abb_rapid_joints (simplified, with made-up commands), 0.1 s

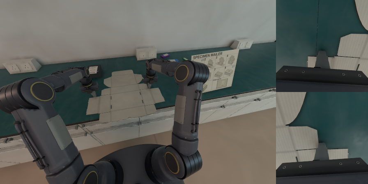R joints -6 42 -4 73 -19 67 10, 575 -219 12, 1 -1 -100, 0 -100 1, 0. L joints -7 41 -8 74 -16 66 7, 570 227 12, 1 -1 -100, 0 -100 1, 0. Torso joints 411. Base. Camera 51 -17 573, 65 -13 -75, -20 -98 0
T_ROB_R: MoveAbsJ [-5.7,41.9,-4.2,72.6,-19.3,66.6,10.0], v10, fine, tool0;
T_ROB_R: g_MoveTo 0.0;
T_ROB_L: MoveAbsJ [-6.5,40.9,-7.9,73.9,-15.8,65.5,7.0], v10, fine, tool0;
T_ROB_L: g_MoveTo 0.0;
Set_torso [411.3];
Set_base [0.0,0.0,0.0];

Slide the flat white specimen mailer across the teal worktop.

T_ROB_R: MoveAbsJ [-6.0,41.1,-4.0,70.7,-18.8,69.9,9.5], v80, fine, tool0;
T_ROB_R: g_MoveTo 40.0;
T_ROB_L: MoveAbsJ [-6.7,41.0,-7.6,71.0,-15.2,68.9,6.6], v150, fine, tool0;
Set_base [-0.1,0.1,0.0];
